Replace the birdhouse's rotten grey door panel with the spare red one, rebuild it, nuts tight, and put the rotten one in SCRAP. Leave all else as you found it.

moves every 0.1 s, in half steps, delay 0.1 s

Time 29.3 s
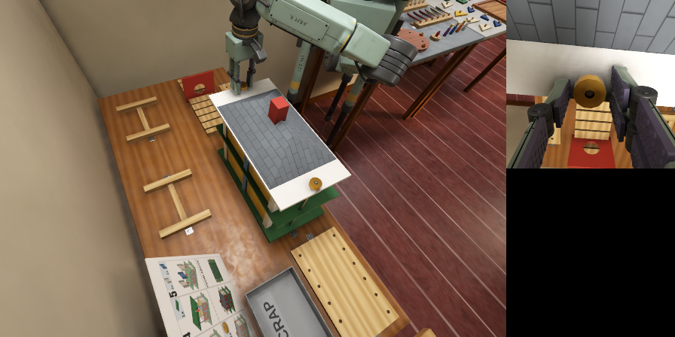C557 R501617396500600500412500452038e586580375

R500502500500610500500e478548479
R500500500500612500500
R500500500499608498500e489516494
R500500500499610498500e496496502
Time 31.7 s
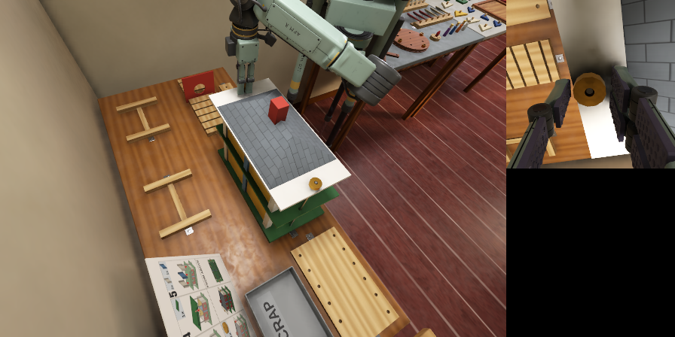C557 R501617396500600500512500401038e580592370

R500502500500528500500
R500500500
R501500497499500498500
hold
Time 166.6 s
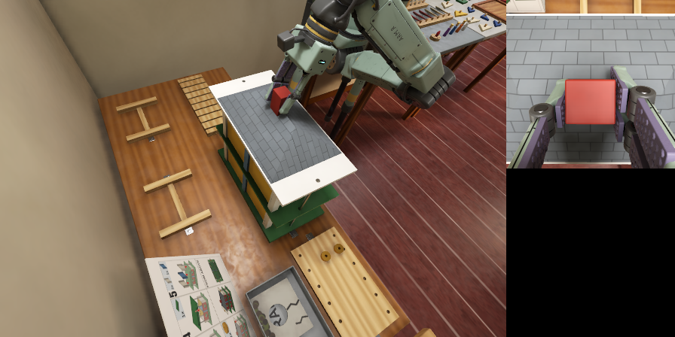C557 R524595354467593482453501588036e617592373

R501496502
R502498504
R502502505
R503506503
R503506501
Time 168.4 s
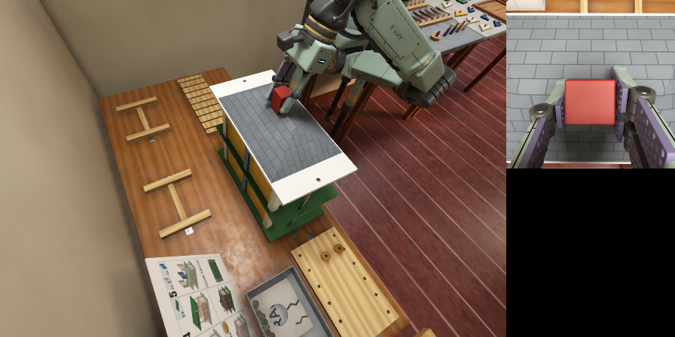C557 R524595355468593482453501588036e617591373

hold
R501498502
R501500502
R503504501501498502500
R502506499
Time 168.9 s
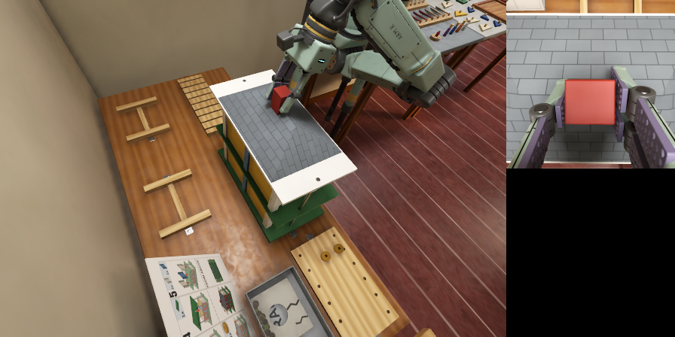C557 R524595355468593482453501588036e617591373

R500506500
R501508502
R501506502
hold
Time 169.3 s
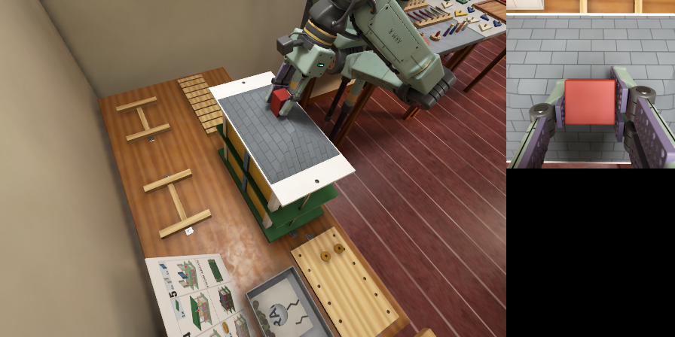C557 R524598355467593482452500588036e618593373

hold
hold
R500492500497500497500
R498488501
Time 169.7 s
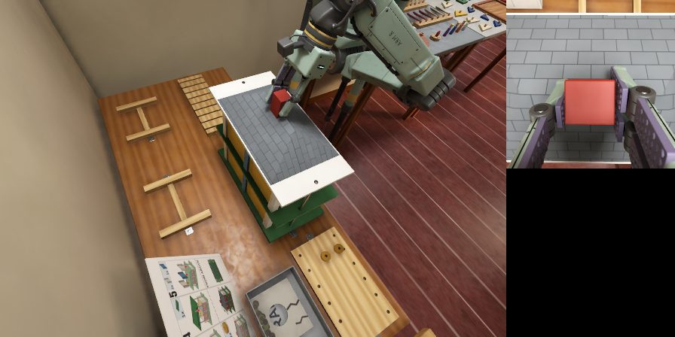C557 R525598355468593482452500588036e618593373

R498484501497500497500
R498484501
R501488502497500499500
hold
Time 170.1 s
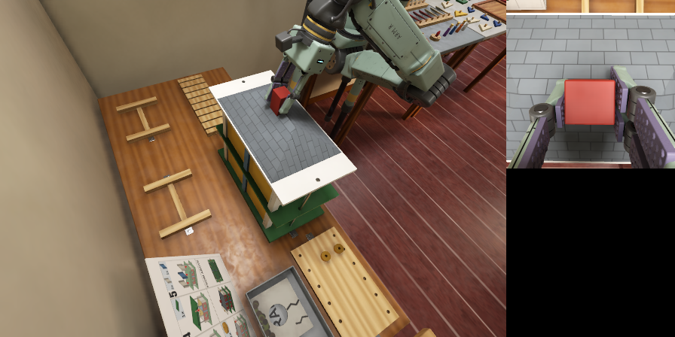C557 R524596355469593481452502588036e617591373

hold
R500496500
hold
R500498500503498501500
R500500500
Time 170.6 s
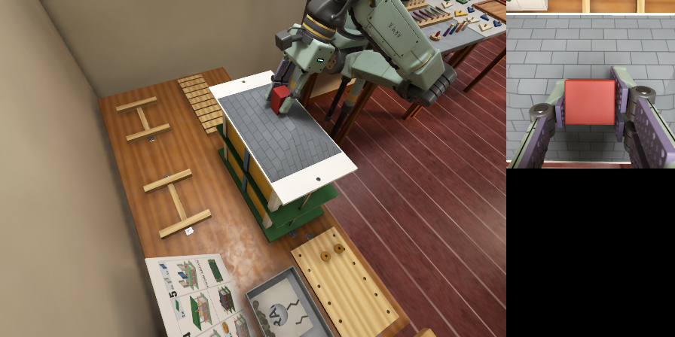C557 R524595355469593480452503588036e617591373

R500504500
R501508502
R503508501
R501506502
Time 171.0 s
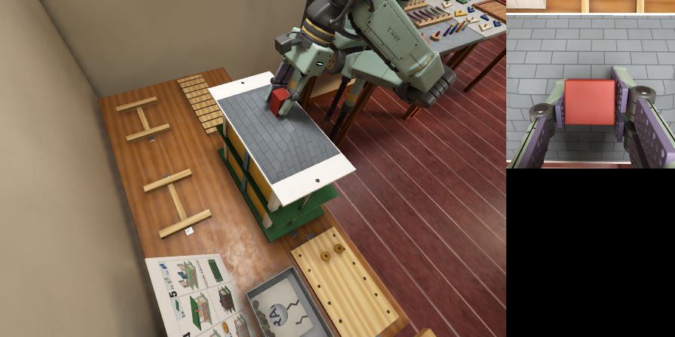C557 R524598355469593481451502587036e617592373

R500502500
hold
hold
hold
R501504502
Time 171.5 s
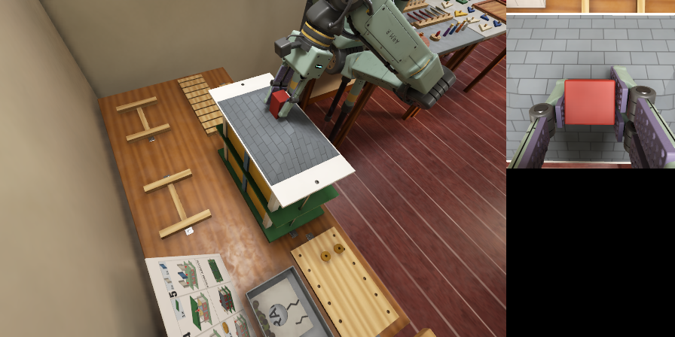C557 R524598355469593481451502587036e617592373

R501514502
R500516500
R502514499
R503510501
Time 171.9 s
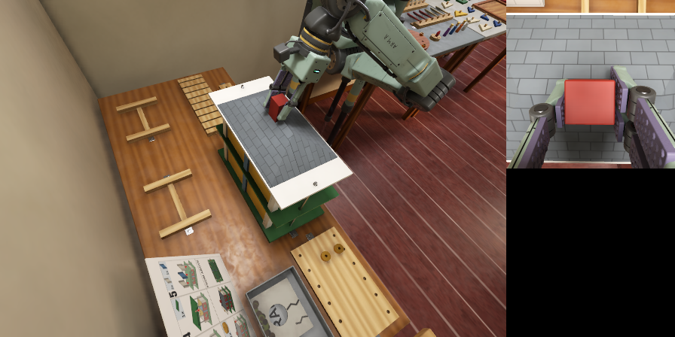C557 R524602355469593481451502587036e619594372

R501508502
R501504502
R500502500500500500522
hold
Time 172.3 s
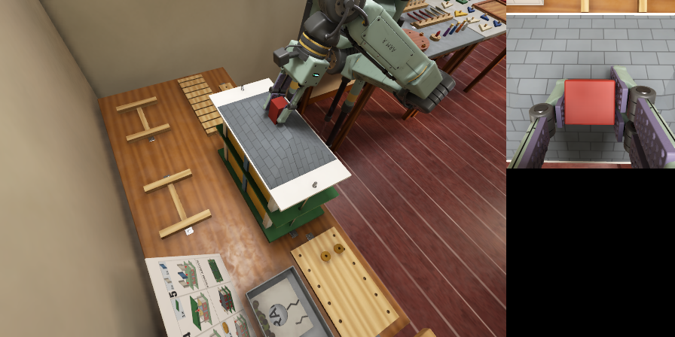C557 R524603355469593481451502587036e619595372

hold
hold
hold
hold
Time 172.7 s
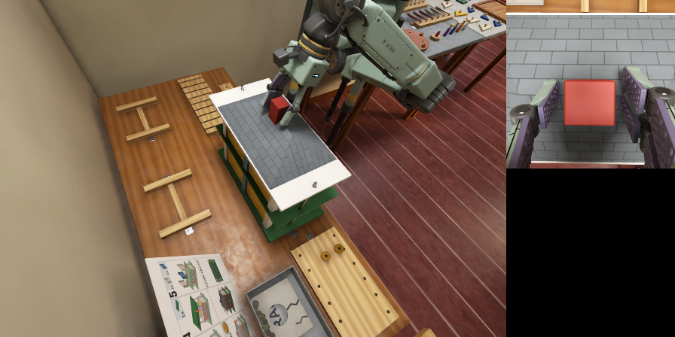C557 R524604355469593481451502587058e619595372

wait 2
R503490503
R507476506
R512454508501502502500e495484504
R519438507
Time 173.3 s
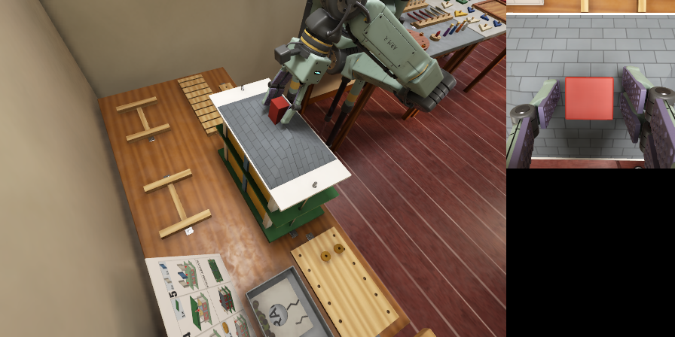C557 R525601355469593481451501587058e619594373

R521444502
R525458491500502500500
R536476468
R549490447500500500500e537490518
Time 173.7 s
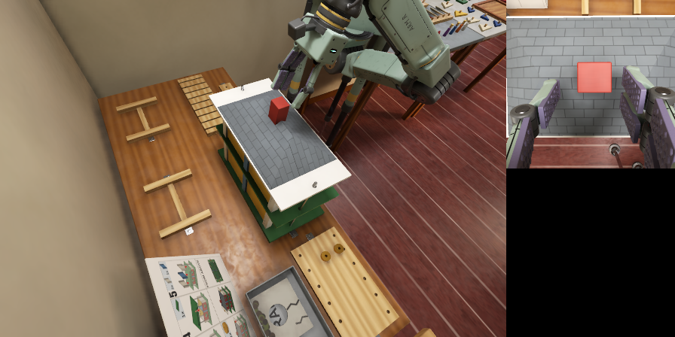C557 R530589355468593482453501588058e620589375

R560500429503496501500e542494520
R567504419503490501500e531506510
R568510412505484498500
R565514411509480496500
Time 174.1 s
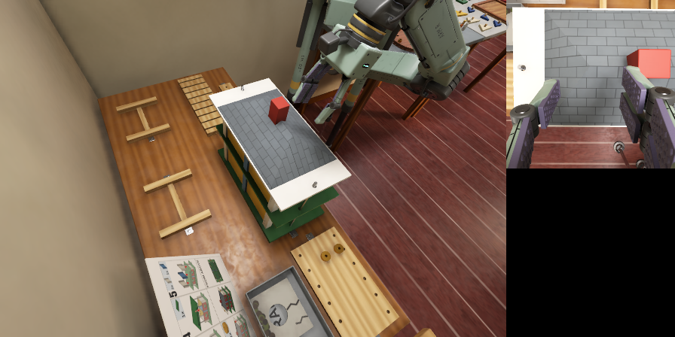C557 R542589341468593483450499587058e626589378

R563518412512474497500
R559520416512470497500
R553522419514466496500
R548524421513464494500
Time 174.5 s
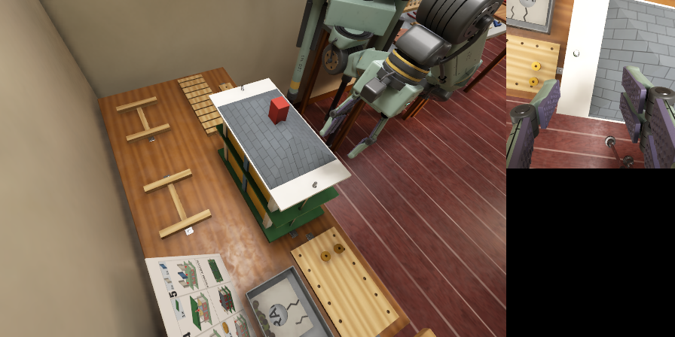C557 R557593320473595486433492574058e625589377

R544526427511464495500
R541530431510464493500
R535538438510464493500
R530548445510462493500
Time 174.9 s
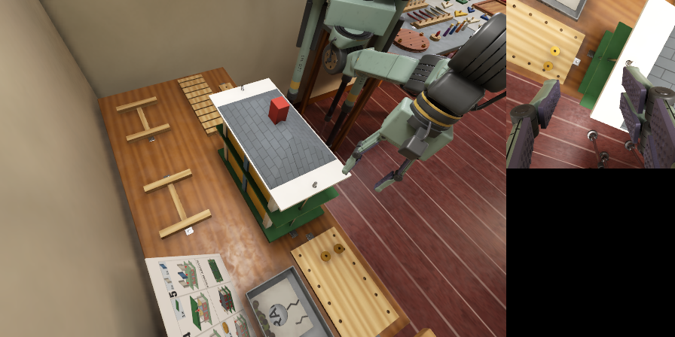C557 R567599304481598490415489552058e618589374

R525556454510464493500
R520566462510464493500
R513576470509462491500
R507580477507464492500
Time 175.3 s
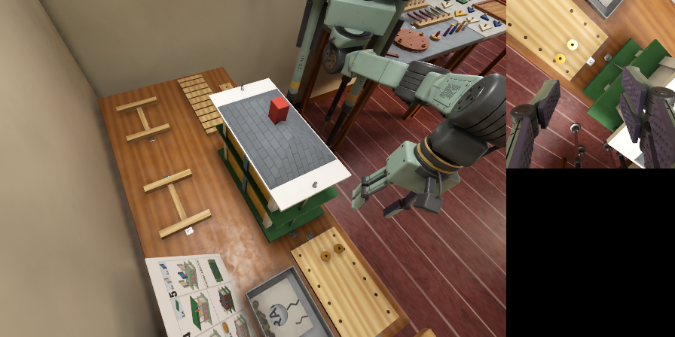C557 R572612294487599494404489526058e613593371

R503590483507464492500
R501594488507464492500
R501602488505466491500
R500606491505470491500
